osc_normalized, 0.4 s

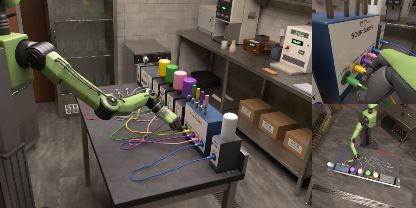R 398 -693 74, 35 -39 -85, -61 -79 11, 11, tips 15 28 124, 15 66 125, 6 42 72, -10 40 66. Base. Camera -938 -1011 845, 86 28 -42, 33 -94 4

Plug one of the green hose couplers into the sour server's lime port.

[0.000, 0.000, 0.000, 0.000, 0.000, 0.000, 0.99, 0.000, 0.030, 0.000, 0.001, -0.042, 0.001, 0.000, 0.000, 0.000, 0.000, 0.000, 0.000, 0.000, 0.000, 0.000]
